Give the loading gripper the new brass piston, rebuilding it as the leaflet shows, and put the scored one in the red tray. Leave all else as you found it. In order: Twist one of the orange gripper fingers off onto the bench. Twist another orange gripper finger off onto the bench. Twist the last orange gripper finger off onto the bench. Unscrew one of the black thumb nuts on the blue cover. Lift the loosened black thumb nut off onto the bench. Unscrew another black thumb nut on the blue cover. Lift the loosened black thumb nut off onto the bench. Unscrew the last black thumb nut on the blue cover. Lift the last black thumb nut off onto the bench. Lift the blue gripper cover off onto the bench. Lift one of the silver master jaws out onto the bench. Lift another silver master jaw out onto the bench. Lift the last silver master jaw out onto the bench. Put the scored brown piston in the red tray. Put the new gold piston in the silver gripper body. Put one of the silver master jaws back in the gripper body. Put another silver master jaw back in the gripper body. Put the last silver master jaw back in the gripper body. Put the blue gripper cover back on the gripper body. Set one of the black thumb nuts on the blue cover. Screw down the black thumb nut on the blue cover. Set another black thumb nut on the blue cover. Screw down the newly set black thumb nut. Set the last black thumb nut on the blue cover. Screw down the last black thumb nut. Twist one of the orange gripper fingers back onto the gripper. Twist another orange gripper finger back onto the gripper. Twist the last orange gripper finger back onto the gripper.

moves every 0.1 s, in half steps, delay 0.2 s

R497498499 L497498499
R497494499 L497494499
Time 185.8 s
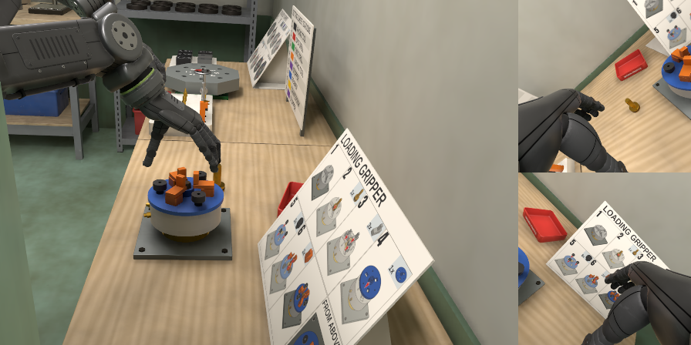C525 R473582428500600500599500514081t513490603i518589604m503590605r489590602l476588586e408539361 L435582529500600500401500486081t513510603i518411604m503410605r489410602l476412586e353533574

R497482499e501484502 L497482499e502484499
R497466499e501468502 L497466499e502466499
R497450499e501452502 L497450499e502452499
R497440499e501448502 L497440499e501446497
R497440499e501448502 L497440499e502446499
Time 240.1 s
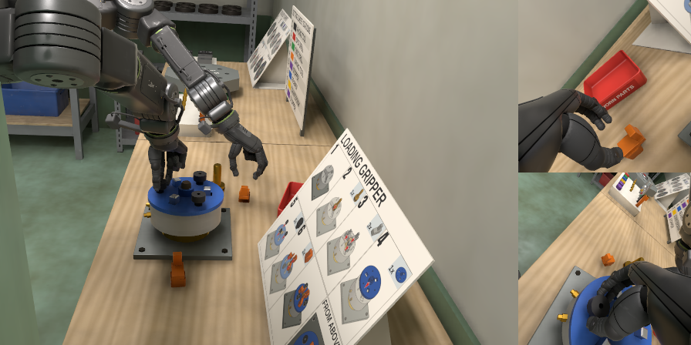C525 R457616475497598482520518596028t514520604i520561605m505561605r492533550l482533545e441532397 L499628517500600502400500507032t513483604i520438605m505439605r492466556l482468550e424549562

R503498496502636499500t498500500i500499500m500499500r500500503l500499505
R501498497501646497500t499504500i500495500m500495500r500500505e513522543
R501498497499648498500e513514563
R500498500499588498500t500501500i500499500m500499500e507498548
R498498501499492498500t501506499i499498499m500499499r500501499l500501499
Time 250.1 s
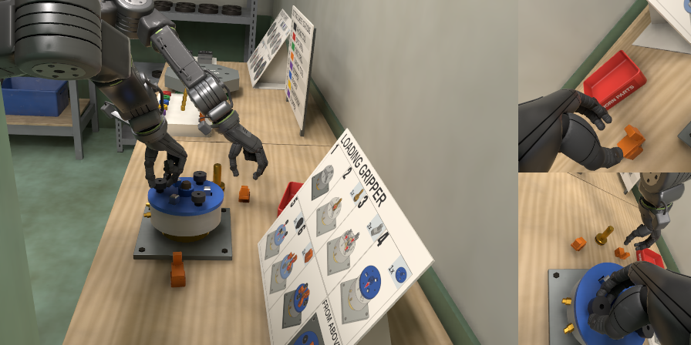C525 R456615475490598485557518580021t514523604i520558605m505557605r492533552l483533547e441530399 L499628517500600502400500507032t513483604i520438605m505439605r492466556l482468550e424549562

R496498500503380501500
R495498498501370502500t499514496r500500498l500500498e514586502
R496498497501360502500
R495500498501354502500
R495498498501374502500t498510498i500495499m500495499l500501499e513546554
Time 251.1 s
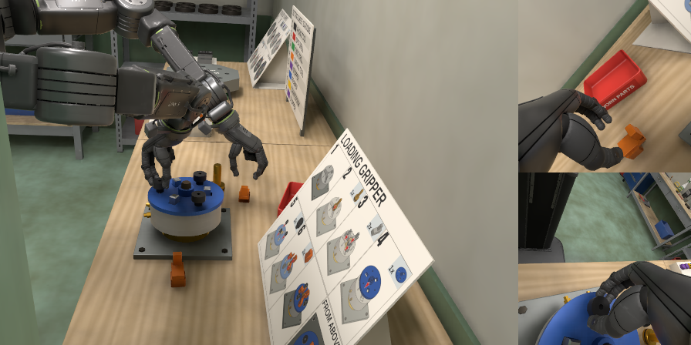C525 R456615476512598487436518574024t514521605i520558606m505558605r492533549l482533545e443547401 L499628517500600502400500507032t513483604i520438605m505439605r492466556l482468550e424549562

R500498500503632501500i500502500m500502500
R499498498503626501500i500502500e487416518
R497498499503620501500t500498500i500501500r500500501l500500501e494462510
R497496499501622502500t498502500i500496500m500497500r500501506l500500505
R499498498500628500500t499507499i500496499m500497499r500501505
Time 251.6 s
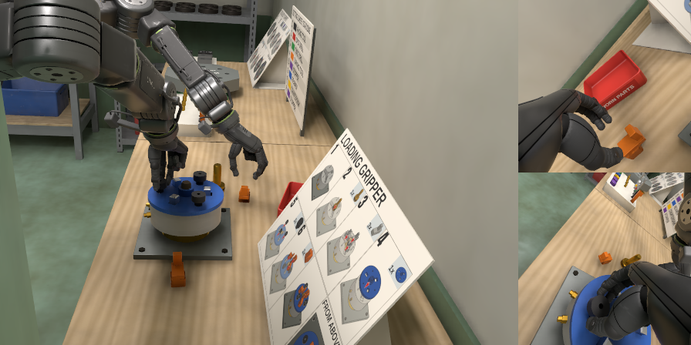C525 R456616475496598483525518595029t514519605i520562606m505560605r492533550l482533545e441531398 L499628517500600502400500507032t513483604i520438605m505439605r492466556l482468550e424549562

R502498499501586497500t499503500i500497500m500498500
R500498500501502497500t500502499i500498499
R498498501501424497500t501507498i499495499m500496499r500500499l500500499
R496498500500386500500t501513496i499493498m500494498r500500497l501500498
R496498502502376499500t500515496i499493498m500493497e502538474
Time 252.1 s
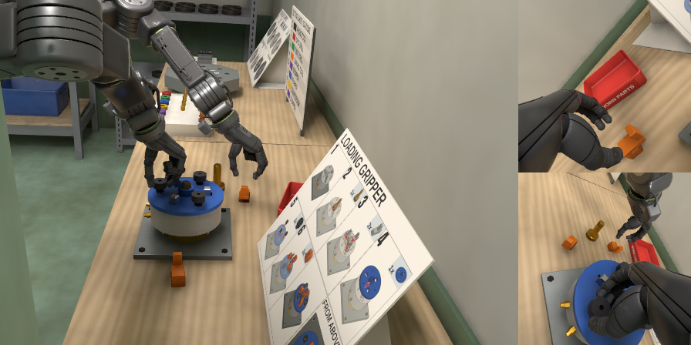C525 R456615475488598486563518575024t513522604i520558605m505558605r492534555l482533550e441531398 L499628517500600502400500507032t513483604i520438605m505439605r492466556l482468550e424549562

R496498500502370499500l501500498
R496498500503364501500i499493499m500494498r500500498l500500498
R495498498503360501500r499500498
R495498498502360504500r499500498l500500498
R495498498501360502500e514548553
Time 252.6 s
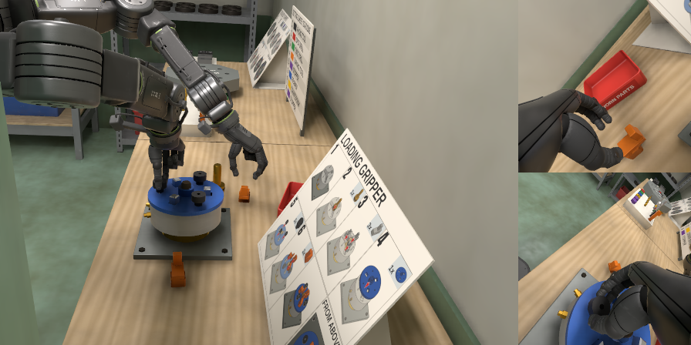C525 R456615475504598482484519597022t514523604i520558605m505557605r492534552l482533547e441539395 L499628517500600502400500507032t513483604i520438605m505439605r492466556l482468550e424549562

R495498498501372502500t499512497i499492498r500500498l500501498e514524565
R495498498501414502500
hold
Rt499513496r500501498l500501499
R497498499500496500500
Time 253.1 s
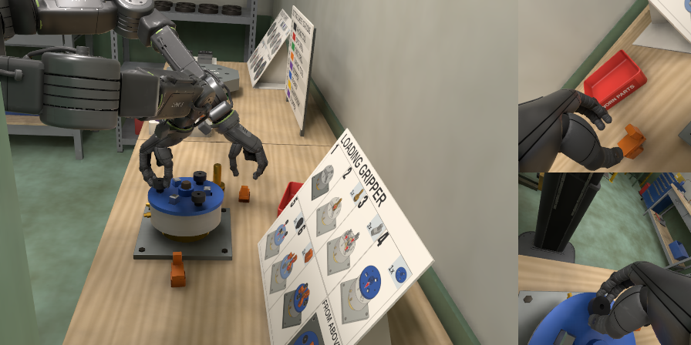C525 R456615476515598491415517551022t513523604i520557605m505557605r492534549l482534544e444549403 L499628517500600502400500507032t513483604i520438605m505439605r492466556l482468550e424549562

hold
Rt499512496i500493498r500501499l500501499
Rt499511497i500494498m500495498
R497498499500514500500t499507498i500496499m500497499
R499498498502556504500t500502500i499499500m500499500l500499500
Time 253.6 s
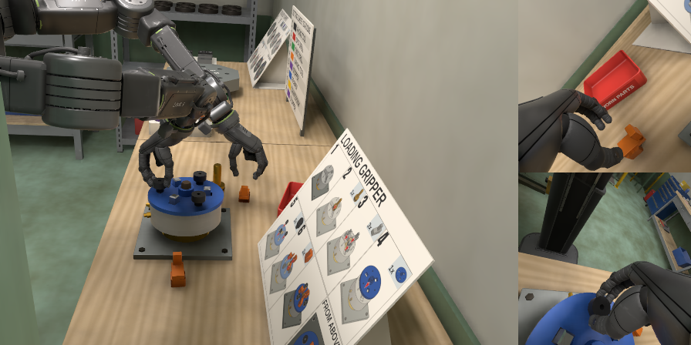C525 R456615476515599492414517548022t513523604i520557605m505557605r492535547l481535543e444549404 L499628517500600502400500507032t513483604i520438605m505439605r492466556l482468550e424549562

R500500500505602504500t500499500i499501500m500501500r500499501l500499501e489486445
R502500499507630505500t501499500i499502500m500502500
R502500499509636504500t501498500i499502500m500502500e483448441
R499498498511626503500t501498500i500503500m500503500
R499498498510614502500m500502500
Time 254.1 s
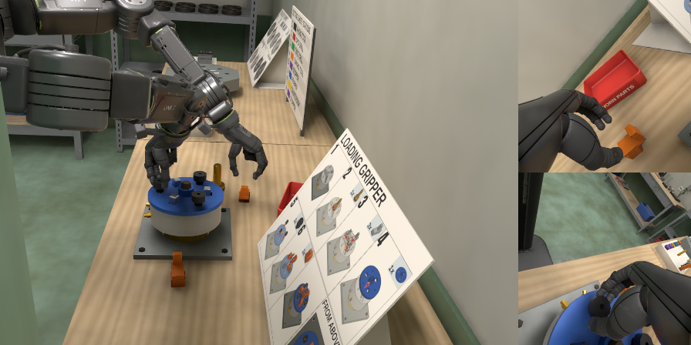C525 R456616476507599487454515588026t512521604i520559605m505559605r492535548l481535544e443547397 L499628517500600502400500507032t513483604i520438605m505439605r492466556l482468550e424549562

R496498497509604500500t500498500m500501500e489446492
R494500497509600500500t500498500i500499500r500499502l501499503e493504479
R493500499508600498500i500499500r500499505l500500503e498558465
R499500498509610495500l500500503
R502498499508626494500t500501500r500500506l501499504
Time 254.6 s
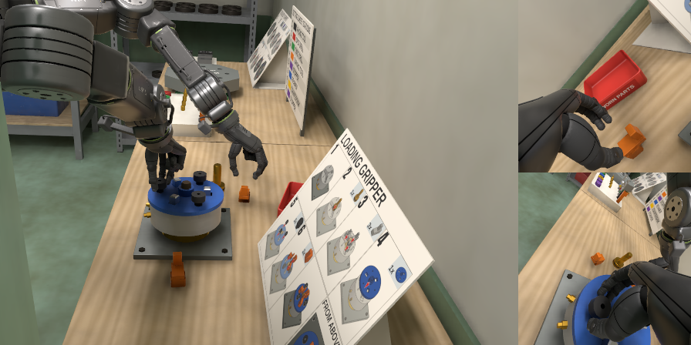C525 R456616475497600491534509594030t513518604i520561605m505561605r492534549l482534545e440535392 L499628517500600502400500507032t513483604i520438605m505439605r492466556l482468550e424549562

R502498499509638491500t500505500i500496500m500495500e517552545
R498500501505642488500e524528585
R496498502503604489500t500504500i500496500e520494582
R496498502500544491500t500501500i500499500m501500500
R499498498500474496500t501506499i500498500m500498499r500500499e497472490
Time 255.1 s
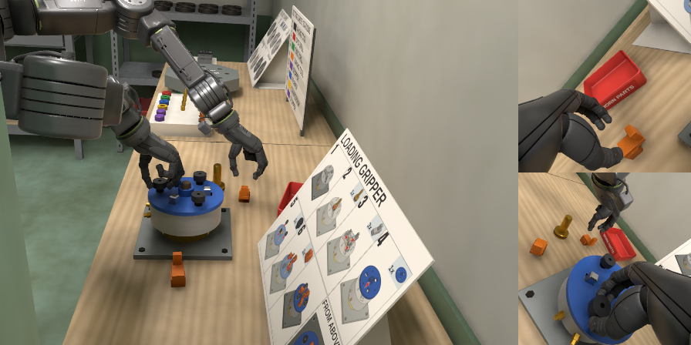C525 R456616476498600501598502521024t512521605i520558605m505557605r492534556l482533550e443548398 L499628517500600502400500507032t513483604i520438605m505439605r492466556l482468550e424549562

R498500496499420498500t502512497i499495499m500495498r500500497l500500498
R500498496500388500500t502511497i499496499e479462430
R498498496500376500500t501511497
R499498498500390500500t500512497i500495498m500494498r500500498l501500498
R499496498502416499500t499512496i500494498r500500498e488448490
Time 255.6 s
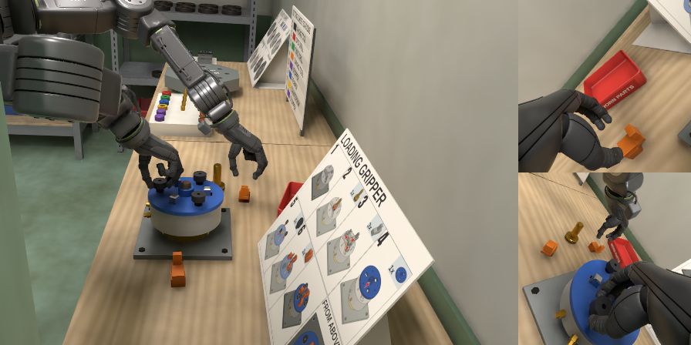C525 R456616475499600500575501566021t514523604i520557605m505557605r492534553l482533548e441541391 L499628517500600502400500507032t513483604i520438605m505439605r492466556l482468550e424549562

R499496498502440499500r500500498l501500498
R499496498502454499500r500500498l500500498
R497498499500458500500t499512497r500500498
R497498499499458503500e496428561
R501498502500456500500m500493498r500501498l500501498e501476527
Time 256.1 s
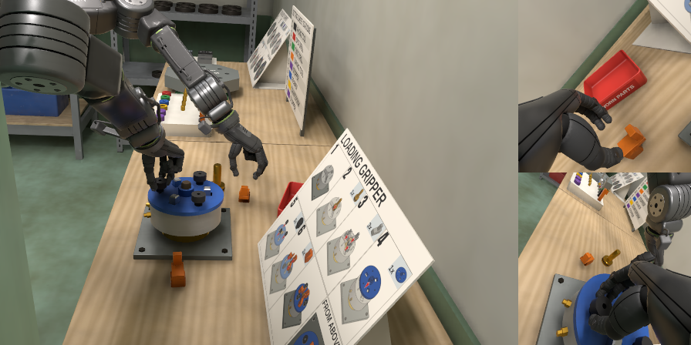C525 R456616475500600500538500593021t513523604i520556605m505557605r492533551l483533545e439532391 L499628517500600502400500507032t513483604i520438605m505439605r492466556l482468550e424549562

R504496503501450497500
R498498501501442497500e509620435
R498498496500436500500
R500498496501424502500t501515496i499497500m500495498r499501499l500501499
R499500498501404502500
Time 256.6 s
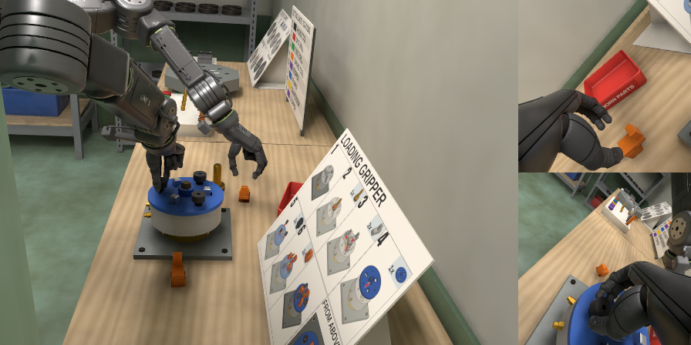C525 R456616475501600499497501600021t513522604i520555604m505556605r492534548l482534543e440538389 L499628517500600502400500507032t513483604i520438605m505439605r492466556l482468550e424549562

R497498499503408501500t500512496i499495499
R497494499503438501500e510534528
R497492499501472502500
R497492499i499494498m500493497r500501499
R497492499
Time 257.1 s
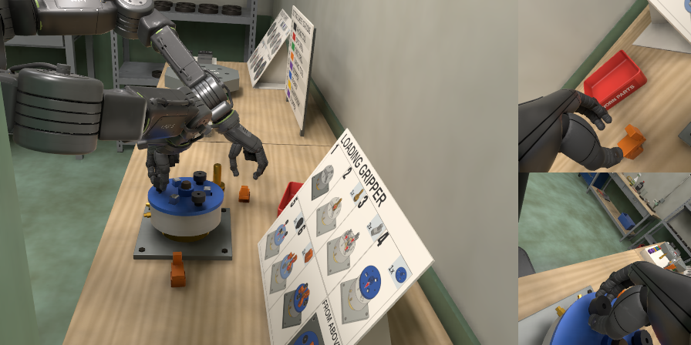C525 R456616475500600501448499585021t514523604i520557605m505557605r491535547l482535543e441551392 L499628517500600502400500507032t513483604i520438605m505439605r492466556l482468550e424549562

hold
hold
hold
R496478497 L485486485501524502500t500501500m500499500
R495462491501504497500 L475474470504550503500
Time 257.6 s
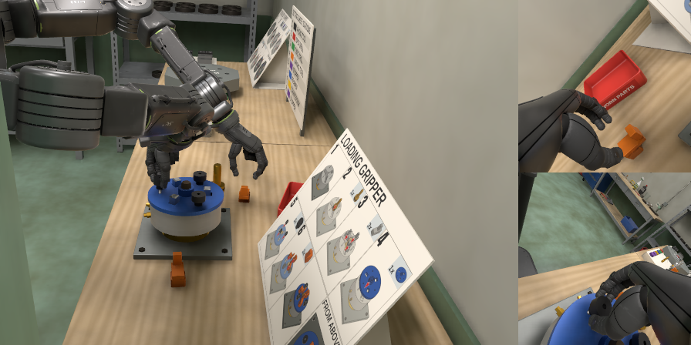C525 R456615475500600500447500585021t513523604i520556605m505557605r491536547l482535542e441551392 L499628517500600502400500507032t513483604i520438605m505439605r492466556l482468550e424549562

R492468459501508497500 L465462460506570503500
R489490422501514497500e469488424 L461458455506576503500e497478504
R487516389501518497500e455500402 L460456453507578505500e497466499
R487530376503518496500e444508394 L461456451507578505500e502478495
R486536374503518496500e436514396 L461456451505578506500e503486494
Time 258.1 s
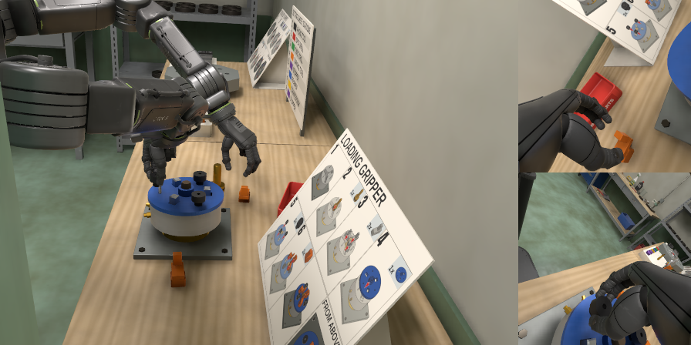C525 R455611465502600501453500588021t513523604i520556605m505557605r491536547l482535542e437548381 L492621510500600506414496550034t513484604i520438605m505438605r492466556l482468550e422544564

R485540377502518499500e431520403 L461456451505578504500e499512503
R485550386502520499500e430524415 L460456453505580504500e504518498
R486566396501520497500e437526431 L459458456505580506500
R489586422501520497500 L459456456505580506500
R491598448501518497500 L460458453505580506500
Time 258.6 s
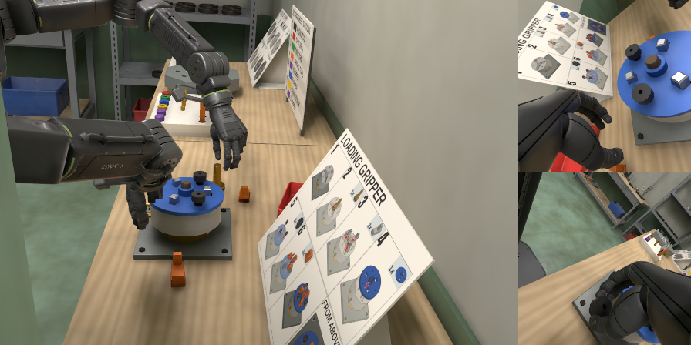C525 R453620441504600503465499594021t513523604i520556605m505557605r491536547l482535542e425551363 L485613501502599511450491586034t513484604i520438605m505438605r492466556l482468550e422543564

R495590473501514497500 L461460455505580506500
R497572490 L462468459505580506500
R497550499499504498500 L466480466505580506500e529508451
R496532502t501509498i499497499m500495498 L472496472507578505500e528508447
R496516502t500503500i500499500m500498500 L480516479507574505500
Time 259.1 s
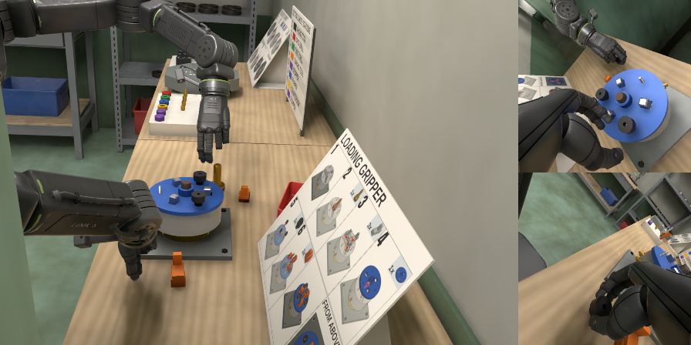C525 R452639432506600503475498597021t513523604i520556605m505557605r491536547l482535542e419560358 L477604491506599514513485598034t513484604i520438605m505438605r492466556l482468550e427545557

R498504501t500499500i500501500m500501500 L486528487505564504500e528520445
Rt500499500i500501500m500501500 L493524495504542503500e518514461
Rt500498500i500502500m500502500 Le509506479
Rt500498500i500502500m500502500
Rt500497500i500503500m500503500 L496498502500502500500
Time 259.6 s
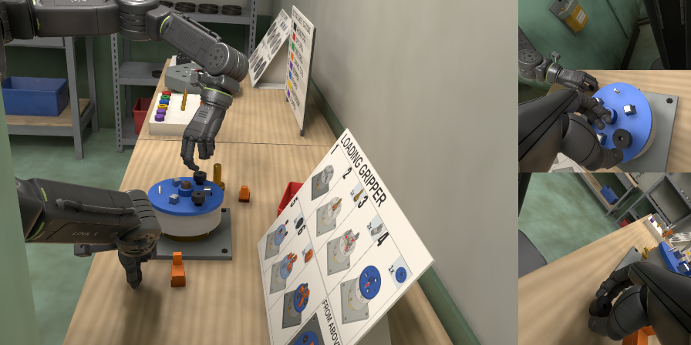C525 R452641432506600503475499597024t513521604i520558605m505558605r491536547l482535542e419560358 L475608488509599514551483584034t513484604i520438605m505438605r492466556l482468550e431548549

hold
Rt500497500i500502500m500502500r500500503l500498502
Ri500502500r500499503l500498504
Rm500501500r500498506l500499503
Rt500499500r500500504l501500505
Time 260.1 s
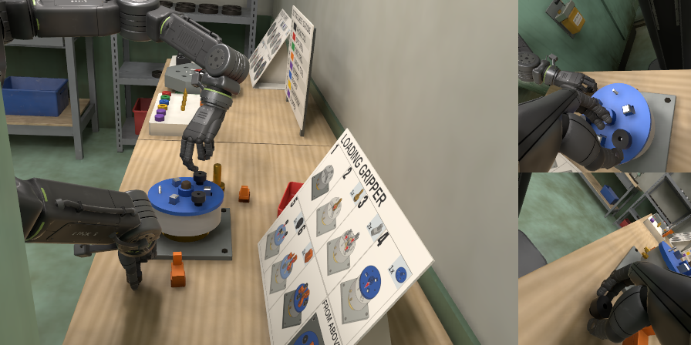C525 R452641432506600503475499597031t512518604i520561605m505562605r491536548l482534543e419560358 L474608488509599514553483583034t513484604i520438605m505438605r492466556l482468550e431548548

R497498504r500500503 L497500504
Rr500500502 L498500505
R497498504
Rr500500502l500500501
Rr500500501
